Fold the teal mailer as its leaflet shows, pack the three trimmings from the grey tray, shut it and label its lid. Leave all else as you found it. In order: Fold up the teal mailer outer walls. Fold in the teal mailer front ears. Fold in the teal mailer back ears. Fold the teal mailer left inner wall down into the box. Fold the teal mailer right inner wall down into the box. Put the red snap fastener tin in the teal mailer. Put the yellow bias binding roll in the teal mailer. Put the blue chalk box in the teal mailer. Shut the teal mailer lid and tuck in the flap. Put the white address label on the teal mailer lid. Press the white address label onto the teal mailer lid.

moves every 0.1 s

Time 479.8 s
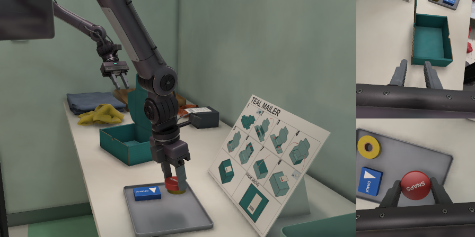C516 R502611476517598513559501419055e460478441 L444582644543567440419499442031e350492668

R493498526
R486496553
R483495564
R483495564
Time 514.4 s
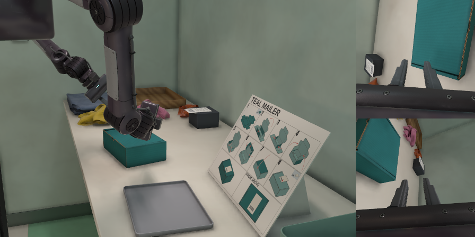C516 R481586547508522597525405519028e469499454 L445592610571570510438568461030e343520656

L486493563506496495500
L486494563506496495500
L487494563506496494500
L486495562506496495500
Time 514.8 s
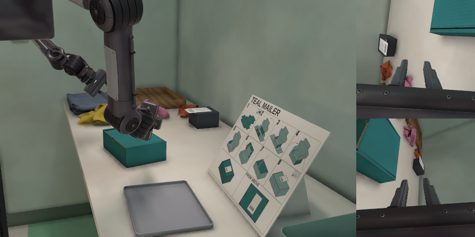C516 R481586547508522597525405519028e469499454 L438590638575563520446576464030e330508660

L486494562505496495500
L486494563505496495500
L486494563506496495500e489483502
L486494562506496495500e492485502
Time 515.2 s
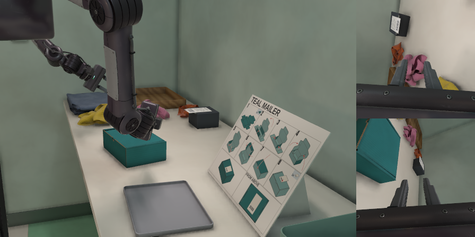C516 R481586547508522597525405519028e469499454 L432588666578556530453582468030e323499660

L487493562506496495500
L486494561506496495500
L486494558505496495500
L491496537503497497500
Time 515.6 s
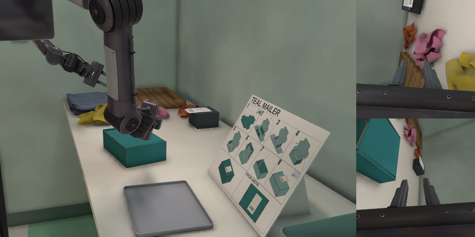C516 R481586547508522597525405520028e469499453 L425585692579547539461588472030e320496660

L496498513
hold
hold
hold
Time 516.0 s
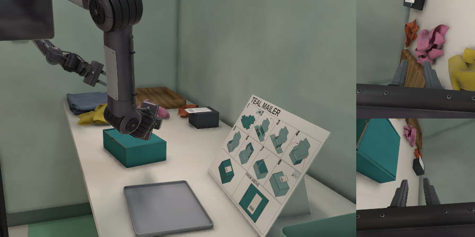C516 R481586547508522597525405519028e469499453 L425585693579547539461588472030e320496660

hold
hold
R500500499 L500499499
hold
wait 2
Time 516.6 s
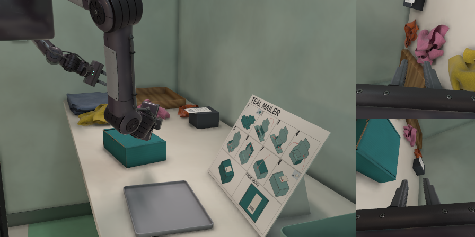C516 R481587547508522597525405520028e469499453 L425585693579547539461588472030e320496660

B502500496
B506501484
B513503466
B519504450
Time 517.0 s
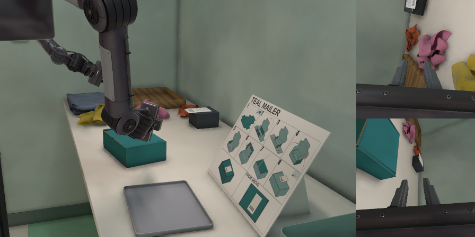C516 R483586543513522597526405518028e467499451 L434585691581547535460588474030e328496665

B523505441
B524505441
B522505446
L497498498 B517504457
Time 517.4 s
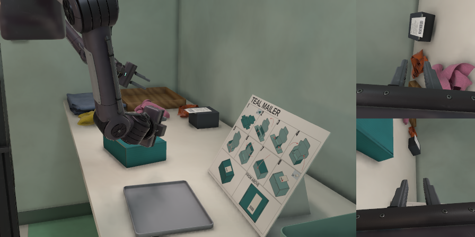C516 R491587531530522593529405513028e457499442 L469585685586547520456588482030e358496677

B509502474
hold
hold
hold
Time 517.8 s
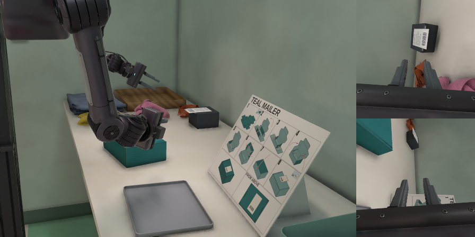C516 R491586527534522591529405512028e454499440 L476585682587547516455588484030e366495680

hold
hold
hold
hold
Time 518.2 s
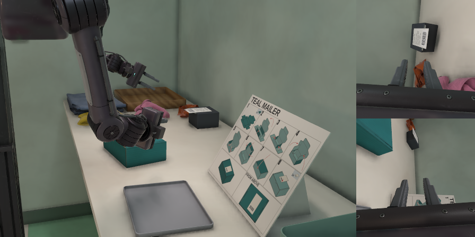C516 R491587527534522591529405512028e454499440 L476585682587547516455588484030e366496679

hold
hold
hold
L514513498501500497500
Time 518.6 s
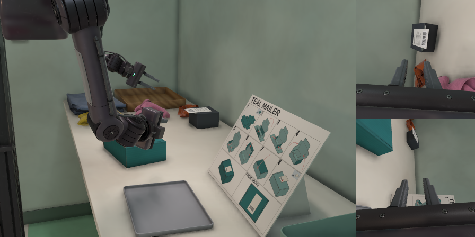C516 R491586527534522591529405512028e454499440 L476585682587547516455588484030e366496680

L529527496502500495500
L534533495502501494500
L533532496502500494500
L532531496502500494500
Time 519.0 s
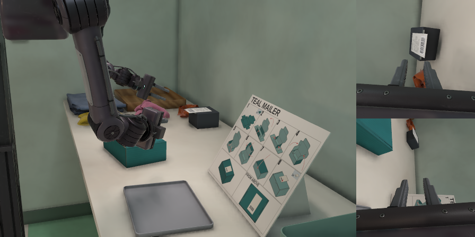C516 R491587527534522591529405512028e454499440 L490598681590539517462592487030e380512674

L532530497502500495500
L533530501501500497500
L536527506501500498500
L536518508
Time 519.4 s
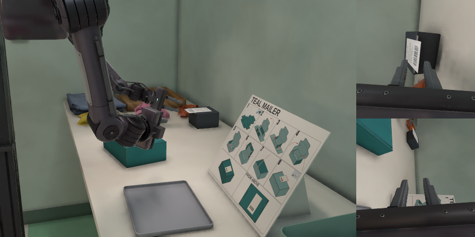C516 R491587527534522591529405512028e454499440 L506612682593534517468594489030e396528660

L532509506500499500495
L519502504
hold
hold
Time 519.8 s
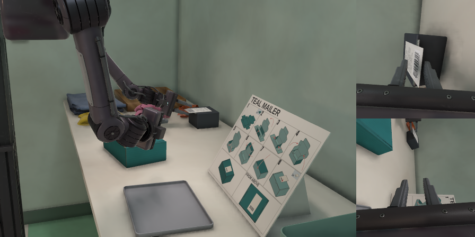C516 R491587527534522591529405512028e454499440 L515614684592534518468594489026e406533651

L497499501500500500495
hold
L499499499500500500495
hold
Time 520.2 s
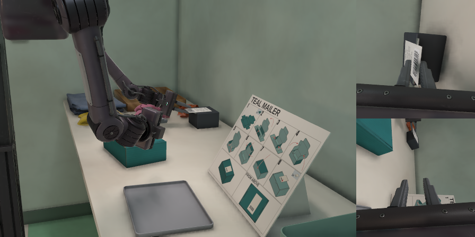C516 R491587527534522591529405512028e454499440 L515614684592534518468594489016e406533651

L499498500500500500495
hold
L498498500500500500497
L499499500
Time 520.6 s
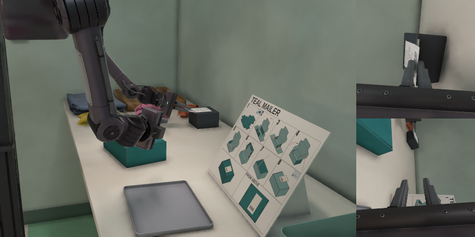C516 R491587527534522591529405512028e454499440 L515614684592534518467594489006e406532651

L499499500500500499497
hold
L497501499
L495494499
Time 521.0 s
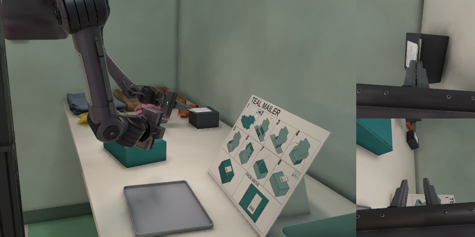C516 R491587527534522591529405512028e454499440 L515613684593533518469594489000e406533650

R499499501 L491484498
L484471497
L480461497
L472456496
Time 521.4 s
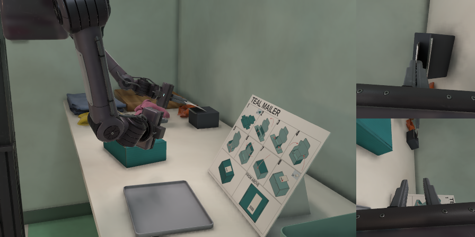C516 R491586527534522591529405512028e454499440 L509602683592534518468594489000e394523665

L466453492
L465459479
L468471463500501500500
L478485448500502500500
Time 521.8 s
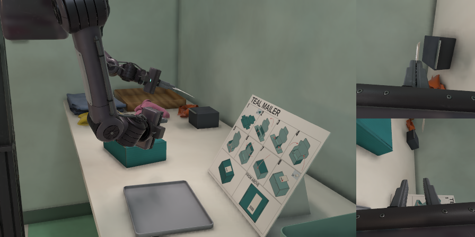C516 R491586527534522591529405512028e454499440 L495586674592534518467594489000e378509676

L490495437
L495501431
L496502432499501499500e514523487
L495502433500502499500e517524484
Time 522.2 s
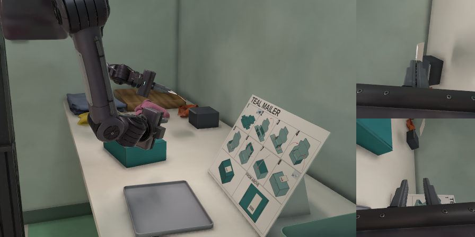C516 R491587527534522591529405512028e454499440 L492585645593534516467594489000e380516672

L495500433
L494501432500501500500
L494501433
L494501434500501500500e519531466
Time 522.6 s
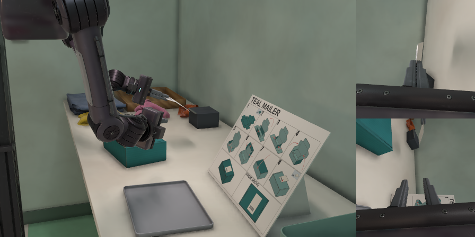C516 R491587527534522591529405512028e454499440 L491586615593534514467594490000e387530661

L494502434500502500500e520529461
L495501434e517528456
L495501437e514526453
L496500460e509516469
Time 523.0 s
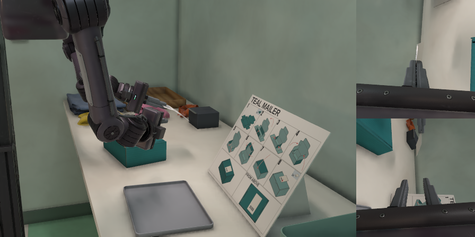C516 R491587527534522591529405512028e454499440 L490586586593534513467594491000e395542642

L497500486
L498500501
hold
hold
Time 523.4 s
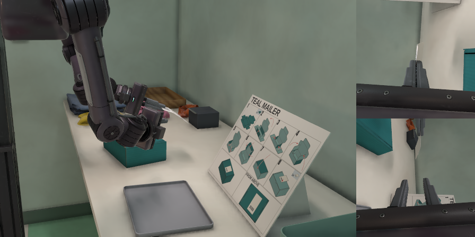C516 R491587527534522591529405512028e454499440 L490587582593534513467594491000e396544639

hold
L499499500
L499499501
L499499502
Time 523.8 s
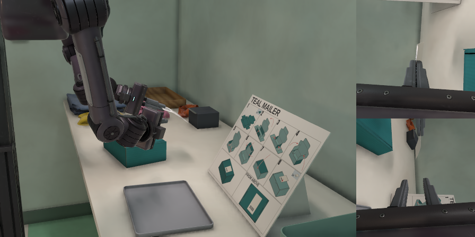C516 R491587527534522591529405512028e454499440 L490586582593534513467594491000e396544639

hold
hold
hold
B497499502
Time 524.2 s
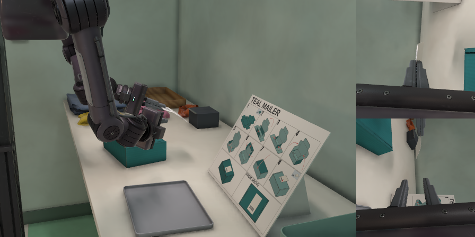C516 R491587527534522591529405512028e454499440 L490586583593534513467594491000e396543640

B488497510
B474493521
B460489532
L493497498500501499500 B450486540
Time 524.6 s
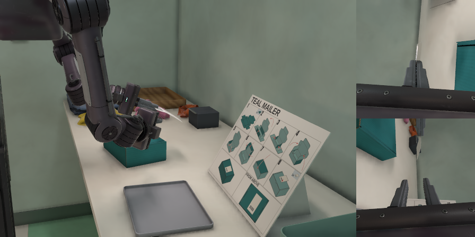C516 R484587528528522593529405514028e451499438 L480587584592534518467594489000e382544634

B445485544
L498499500 B444484545
B448485543
B455487538
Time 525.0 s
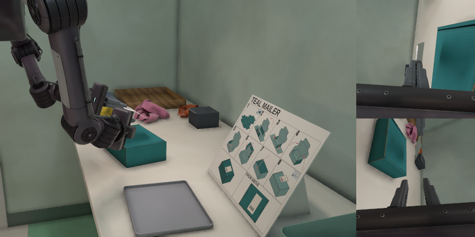C516 R464586525516522596526405517028e446499434 L452586580589533530470594485000e350543619

B466490529
B479494518
hold
hold
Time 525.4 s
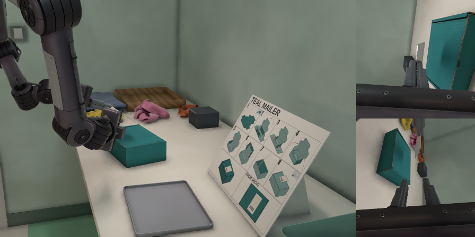C516 R457586524510522597525405519028e444499432 L442586578587533536471594483000e337543610

hold
hold
hold
hold
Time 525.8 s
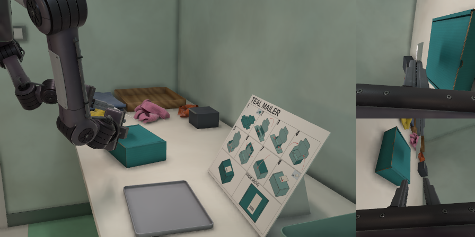C516 R459587526510522597526405519028e444499432 L444587579587534535470594483000e338543611

hold
hold
hold
hold
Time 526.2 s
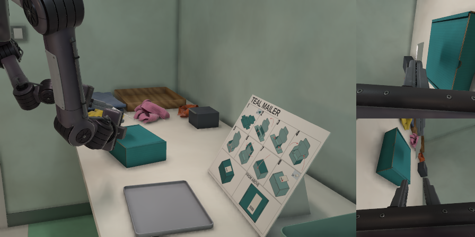C516 R458587525510522597525405519028e444499432 L443586579587534535471594483000e338543611

R507507521492502510494 L511507503
R515514540484504521500 L522514505
R518515547481505524500 L527517507
R517515546481505524500 L525519507
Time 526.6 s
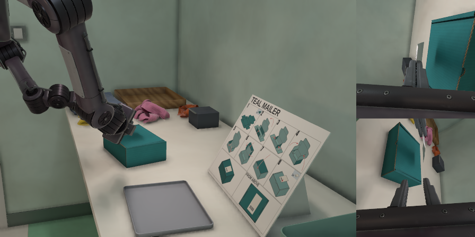C516 R463592539507542590548419534028e448498436 L451592581587534536471594483000e342544608

R516515546480505525500 L517523505499501500500
R515514544480504525500 L507527503
R514513543480504524500e527506553 L498527500
R514514544480505524500e525507563 L493524497
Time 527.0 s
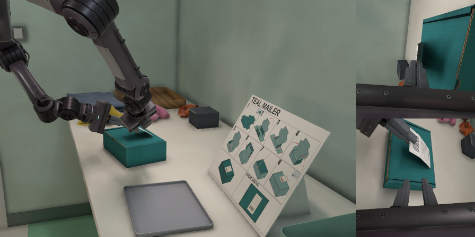C516 R471598559492567574575455549022e458501453 L456603582587534535471594482000e345546603

R515514544480505524500e521507575 L493520497
R513512541482505523500e513505579 L494516498
R507505526489503514500 L497508499
hold
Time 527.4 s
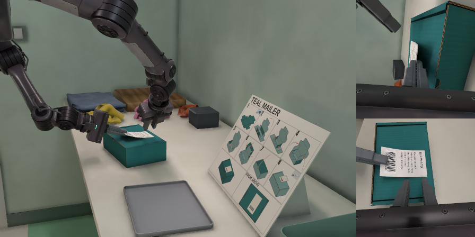C516 R476603577473578557586493551022e463503482 L455611582588534534471594482000e345547599

R498499497
R498498498500500499500
hold
hold
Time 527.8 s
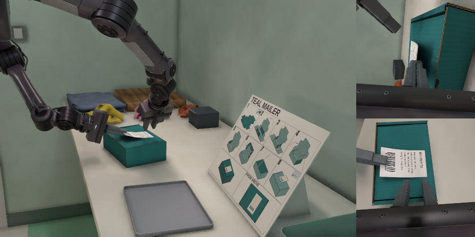C516 R476603576474578556586493550022e463503482 L454610581588534534470594483000e345547599

R499500502
R498500502 L499500502
R498499501
hold
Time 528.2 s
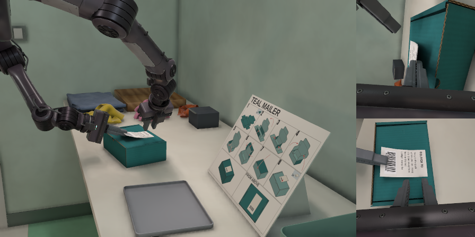C516 R476604577474579556586493550022e463504483 L454611582587534535470594482000e345547599

hold
hold
R490509518498500503500 L496499501
R481519534497500505500 L495499501500501500500
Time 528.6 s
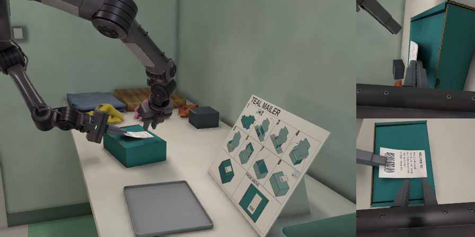C516 R475605579472579555586495550022e462505486 L454610581588534535470594483000e345547599

R479520535497500506500
R484517526497500505500 L498499501
R490514513498500503500
R496511502
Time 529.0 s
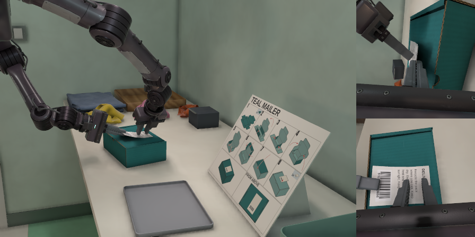C516 R468613591466579552586504551023e457511502 L453611582588534534470594483000e344547600

hold
L499499498500500500514
R500505498
hold
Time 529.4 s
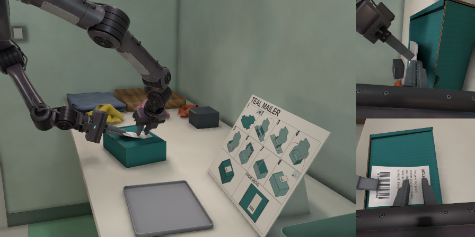C516 R468613591466578552586504551023e456512503 L453611582587534534470594483000e344547600

hold
hold
R499505498
R499505498499500498500 L498499499
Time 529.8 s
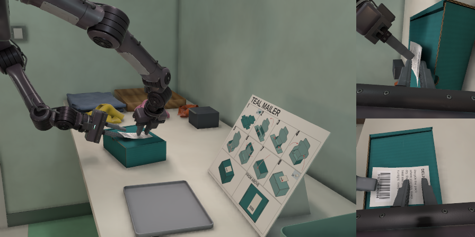C516 R468613591466578553586503551022e456512503 L453611582588534534470594483014e344547600

R499506498502500493500 L491499496
R499505498505501488500 L483498491
R499505497504501491500 L474496486e490502503
R498504497501500496500 L467492484500500499540e487502505
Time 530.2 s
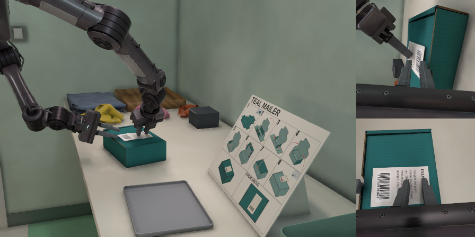C516 R468613591475578558586490550022e458512496 L446610577588534534470594483014e341547600

R495497495500500498500 L462487487500500499540
R489489492500500498500 L460482492500500500540
R479487488e507490478 L460474499500500500540e472495516
R472493484 L463470504e465494515
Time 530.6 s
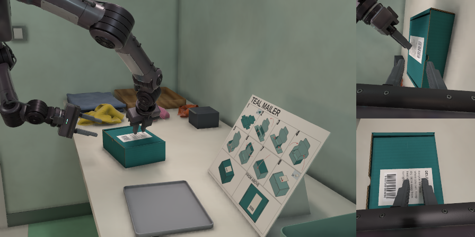C516 R463610588477578558586488550022e460510489 L430602574588535533470594482048e330547605

R476508487 L477479505e475496508
R486518493
R495513499
R500503499
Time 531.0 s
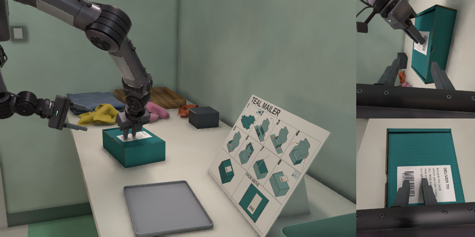C516 R457614585477578559586488550022e459512486 L424597575588534534470594483059e324546607

R502491494500500499500
R504476487500500498538
R504461476
R504456463500500499500
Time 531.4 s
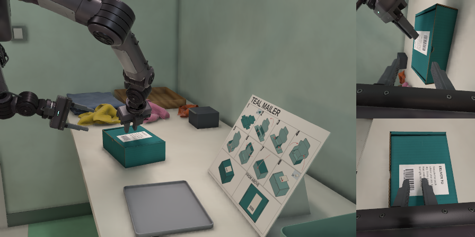C516 R459605579478578559586487550022e462506477 L424597575588534534470594482059e324546607

R504456457 L498499499
R503461460
R501476476
R499492493e500493495
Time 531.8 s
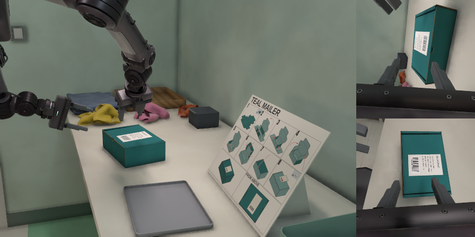C516 R461589563479578559586486550060e462496459 L424597574588534534470594483059e324546607

hold
hold
hold
hold
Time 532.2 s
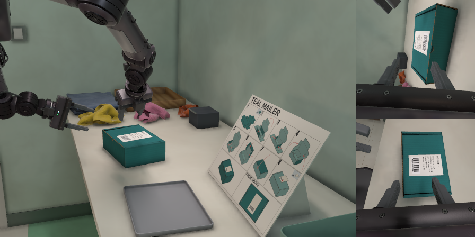C516 R461589564478578558585486550060e462495459 L424597575588534534470594483059e324546607

hold
hold
hold
hold
hold
